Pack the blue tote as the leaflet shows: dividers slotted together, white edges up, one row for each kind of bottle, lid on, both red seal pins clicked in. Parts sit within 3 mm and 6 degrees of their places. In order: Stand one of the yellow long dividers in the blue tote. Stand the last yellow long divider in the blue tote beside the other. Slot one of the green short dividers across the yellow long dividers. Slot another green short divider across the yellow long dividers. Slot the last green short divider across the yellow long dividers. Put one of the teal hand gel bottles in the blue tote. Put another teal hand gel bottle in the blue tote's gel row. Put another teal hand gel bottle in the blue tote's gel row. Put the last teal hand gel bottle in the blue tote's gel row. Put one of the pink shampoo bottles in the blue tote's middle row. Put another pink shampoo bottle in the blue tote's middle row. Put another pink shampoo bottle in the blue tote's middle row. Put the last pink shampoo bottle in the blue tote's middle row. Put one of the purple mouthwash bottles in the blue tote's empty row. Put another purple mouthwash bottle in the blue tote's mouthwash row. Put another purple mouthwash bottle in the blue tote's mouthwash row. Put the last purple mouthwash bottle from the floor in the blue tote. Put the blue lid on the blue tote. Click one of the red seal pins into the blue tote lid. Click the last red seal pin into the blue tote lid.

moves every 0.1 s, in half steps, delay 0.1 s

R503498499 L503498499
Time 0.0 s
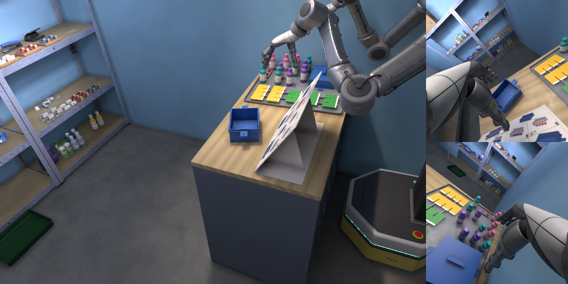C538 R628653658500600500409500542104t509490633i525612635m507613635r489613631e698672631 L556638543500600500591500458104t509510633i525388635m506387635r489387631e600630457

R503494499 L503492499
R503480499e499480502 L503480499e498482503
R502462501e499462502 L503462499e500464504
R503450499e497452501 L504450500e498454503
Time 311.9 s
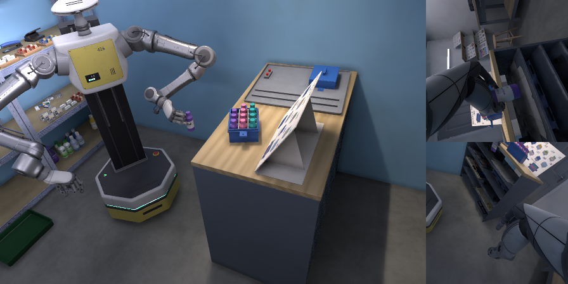C538 R318735482500600500599500516031t513518634i516583635m507547580r489544571e225654519 L446714570587549500496507600019t515474634i516427635m507452567r489453560e474654626

R499460502e504466498 L499460502e501460498
R499460502e503466499 L499460502e500462500
R501458503e504464498 L499460502e500460500
R501458503e504462498 L501460503e500458500
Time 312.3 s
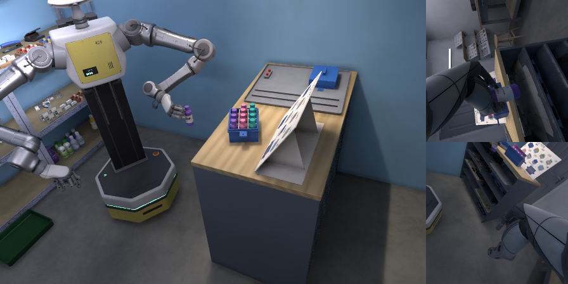C538 R318727482500600500599500516031t513518634i516583635m507547580r489544571e225646519 L446706570587549500496507600019t515474634i516427635m507452567r489453560e474646626

R499456502e504460498 L501456503e500456500
R499456502e504460498 L499456502e500456500
R501454503e504460498 L499454502e499456497
R501456503e504462498 L499456502e501458498
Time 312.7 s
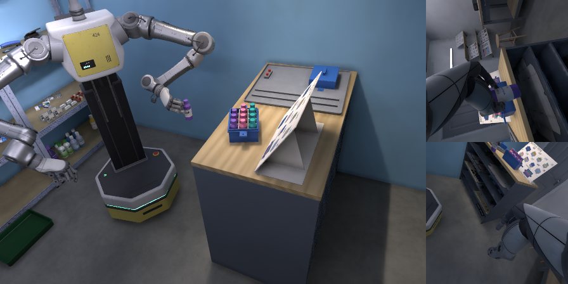C538 R318718482500600500599500516031t513518634i516583635m507547580r489544571e225637519 L446696570587549500496507600019t515474634i516427635m507452567r489453560e474637626

R499460502e504464498 L501460503t502484496i503517495e500460500
R499462502e505464499 L501462503t502484496e500460500
R501456503e504460498 L501456503t502484496e500456500
R501456503e504462498 L499456502t501484496e501458498
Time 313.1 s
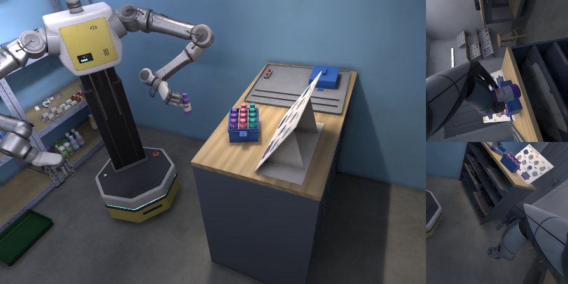C538 R318709482500600500599500516031t513518634i516583635m507547580r489544571e225628519 L446688570587549500496507600019t514474634i516427635m507452567r489453560e474628626

R499460502e504466498 L499462502t501484497e499462497
R499460502e505466499 L499462502t501484497i502517496e499462497
R502456501e505462499 L499458502t501484497e500458500
R501454503e504460498 L501454503t502483496e500454500
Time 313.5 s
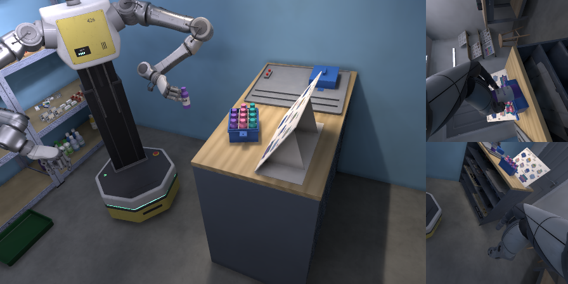C538 R318701482500600500599500516031t513518634i516583635m507547580r489544571e225620519 L446679570587549500496507600019t514475634i516428636m507452567r489453560e474620626

R501456503e504460498 L500456504t502483496e500456500
R499456502e504460498 L498456503t502483496e500456500
R499454502e504460498 L499456502t501483496e499456497
R501458503e504462498 L501458503t501483496e501456498
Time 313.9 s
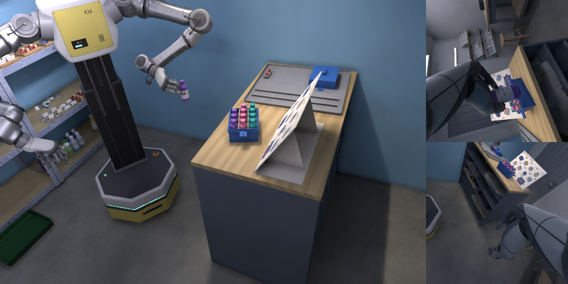C538 R318691482500600500599500516031t513518634i516583635m507547580r489544571e225610519 L446670570587549500496508600019t514475634i516428636m507452567r489453560e474610626

R501464503e505468499 L501464503t501483496e498462499
R501472503e505472499 L499472502t501483496e498468499
R501480503e505482499 L499480502t501483496e499478497
Re504492498 Lt501483496e501488498
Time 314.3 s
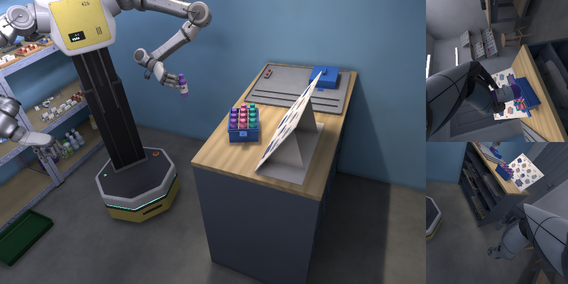C538 R319686482500600500599500516031t513518634i516583635m507547580r489544571e225604519 L446664570587549500496507600019t514475634i516428636m507452567r489453560e474604626

R499494502 Lt501483496
Lt501483496
Lt501483496
Lt501483496
Lt501483496
Lt501483496 B502501501
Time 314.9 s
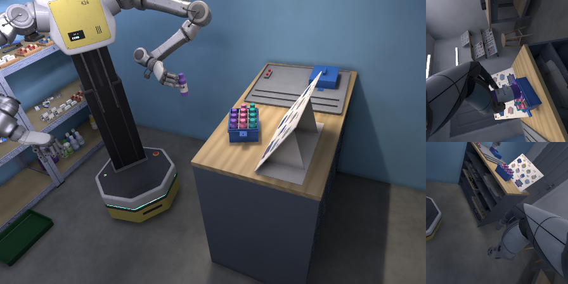C538 R318685482500600500599500516031t513518634i516583635m507547580r489544571e225603519 L446664570587549500496507600019t514475634i516428636m507452567r489453560e474603625

Lt501483496 B508506505
Lt501483496 B516512511
Lt501483496 B525518516
Lt501483496 B532523521
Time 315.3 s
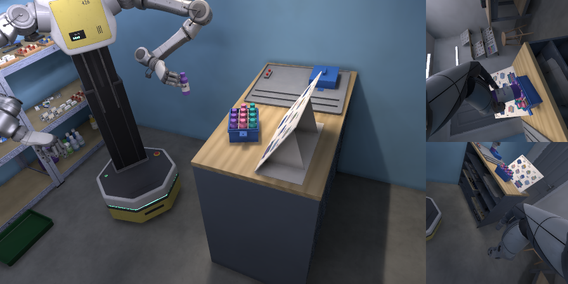C538 R326685480500600500598500518031t513518634i516583635m507547580r489544571e236604513 L452663570587548502494508600019t514475634i516428636m507452567r489453560e481603627

Lt501483496 B539529526
L502498504t501483496 B544533530
Lt501483496 B548536532
Lt501483496 B550538534
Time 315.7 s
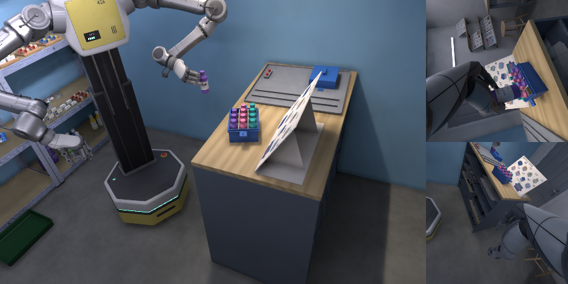C538 R360685471500600500596500526031t513518634i516583635m507547580r489544571e269603497 L478664572587549509486507599019t514475634i516428636m507452567r489453560e503603632

Lt501483496 B552539535
Lt500483496 B552539535
Lt500483496 B550537533
Lt500483496 B546535531
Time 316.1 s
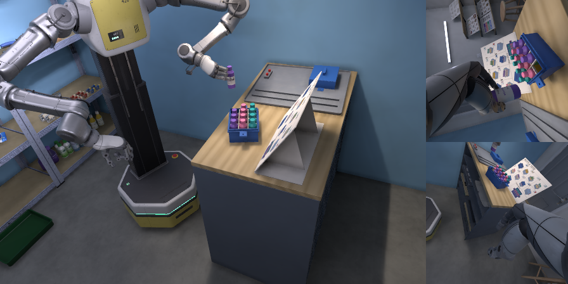C538 R403685466500600500593500536031t513518634i516583635m507547580r489544571e309603482 L510664578585549518475507597019t514475634i516428636m507452567r489453560e529603639

Lt500483496 B542531528
Lt500483496 B536527524
Lt500483496 B529521520
Lt500483496 B521515515
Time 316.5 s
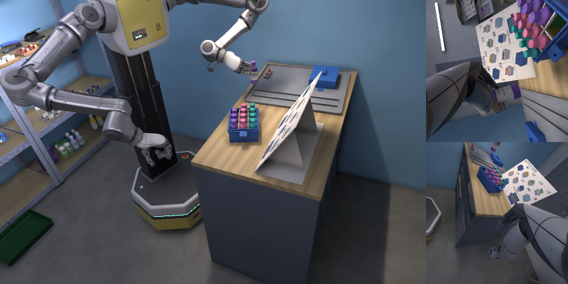C538 R437685465500600500590500543031t513518634i516583635m507547580r489544571e339603474 L535664585584549525468507594019t514475634i516428636m507452567r489453560e546603647

Lt500483496 B513509509
Lt500483496
Lt500483496
R495498501 Lt500483496
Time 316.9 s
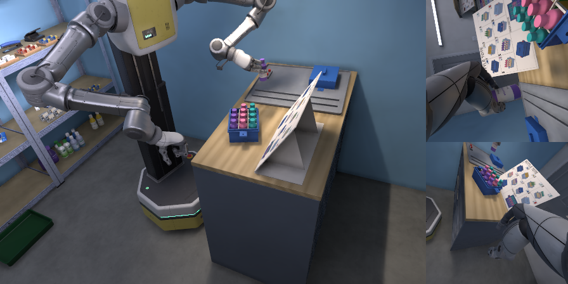C538 R446685465500600500589501545031t513518634i516583635m507547580r489544571e345603472 L541664587583549526466508594019t514475634i516428636m507452567r489453560e550603649

Lt500483496
Lt500483496
Lt500483496
Lt500483496
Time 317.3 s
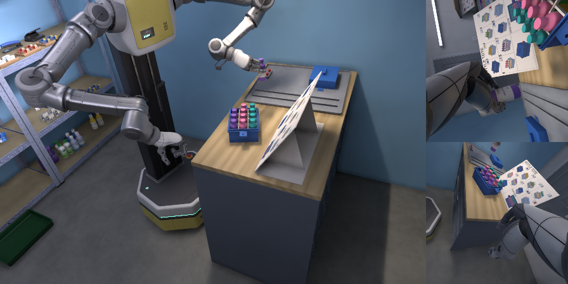C538 R445685465500600500589500545031t513518634i516583635m507547580r489544571e345603472 L540664587583549527466507594019t514475634i516428636m507452567r489453560e550603649

Lt500483496
Lt500483496
Lt500483496
L502504501t500483496
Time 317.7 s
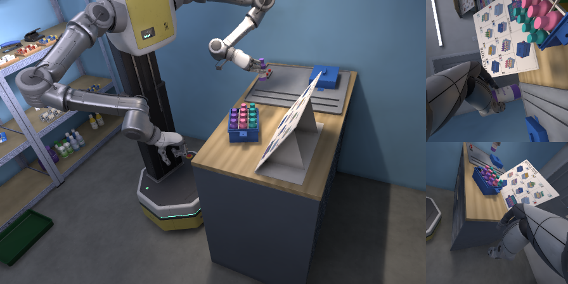C538 R445685465500600500589500545031t513518634i516583635m507547580r489544571e345603472 L540664587583549526466508594019t514475634i516428636m507452567r489453560e550603649

L512518500502500501500t499483496
L519538499503500502500t499483495
L523564500503500502500t499483495e496516495
L524584498503502502500t499483496e493526492
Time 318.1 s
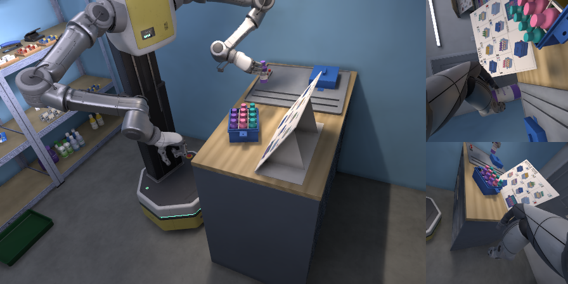C538 R445685465500600500589500545031t513518634i516583635m507547580r489544571e345603472 L543670587583549528466505594019t514475634i516428636m507452567r489453560e549606649

L519590499504502505500t499483496i503517495e489534491
L513586501t499483496e487538490
L506580501502502504500t499483496e485540487
L501574503503502502500t499483496e485540487
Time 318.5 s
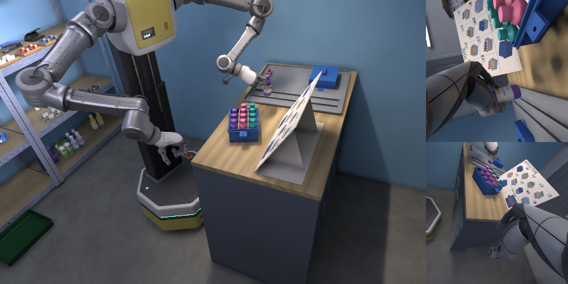C538 R445685465500600500589500545031t513518634i516583635m507547580r489544571e345603472 L547689586582549529466502594019t514475634i517428636m507452567r489453560e546614646

L499562502503500502500t499483496e486534488
L497548501501500503500t499483496e488526489
L499532502t499483496
L499522502t499483496
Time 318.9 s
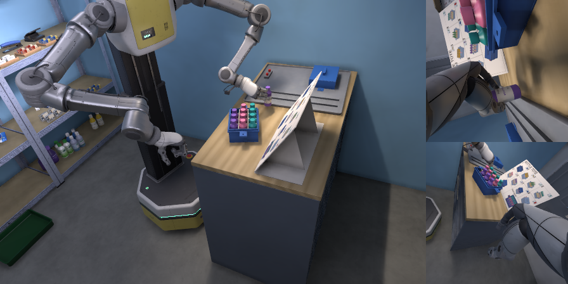C538 R445685465500600500589500545031t513518634i516583635m507547580r489544571e345603472 L547702586582550530466500594019t514475634i517428636m507452567r489453560e544620644

L499516502t499483496
L499512502t499483496
L499506502t499483496
Lt499489498i501511497
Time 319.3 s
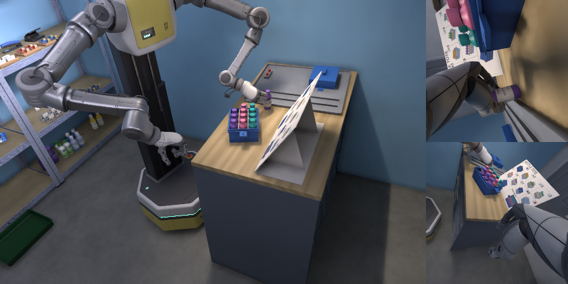C538 R445685465500600500589500545031t513518634i516583635m507547580r489544571e345603472 L547706586581550529466500594019t514475634i517428636m507452567r489453560e543622644

Lt500497500i500503500
Lt500501500i500499500
hold
Li500499500
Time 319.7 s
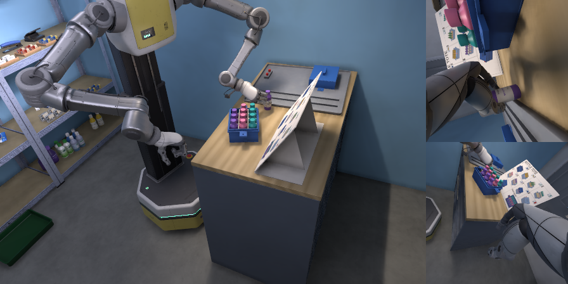C538 R445685465500600500589500545031t513518634i516583635m507547580r489544571e345603472 L547706586581550529466500594022t514477634i517426636m507452567r489453560e543622644

Lt500501500
Lt499503500i500496500
Lt499507500i501491500m500501505r500502504
Lt499508500i500490500m500501506r500503507
Lt499505500m500500506r500503507
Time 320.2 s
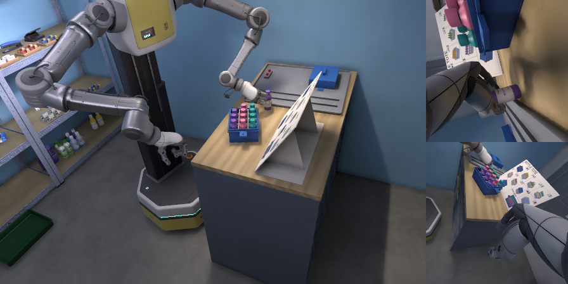C538 R445685465500600500589500545031t513518634i516583635m507547580r489544571e345603472 L547706586581550529466500594030t513481634i517420636m507453570r489454562e543622644

Lt500501500m500500507r500501506
Lt500498500i499500499m500500506r500501504
Lm500500505r500500503
Lt500499500
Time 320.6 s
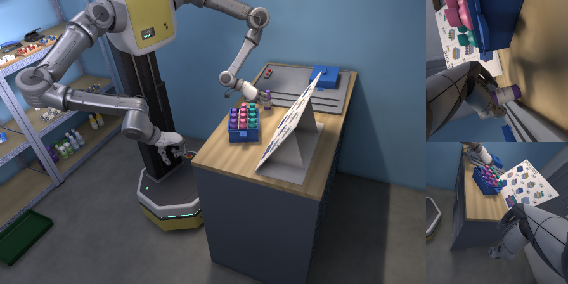C538 R445685465500600500589500545031t513518634i516583635m507547580r489544571e345603472 L547706586581550529466500594034t513484634i516416636m507453578r489457570e543622644

Lr500500501
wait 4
L500500504
hold
hold
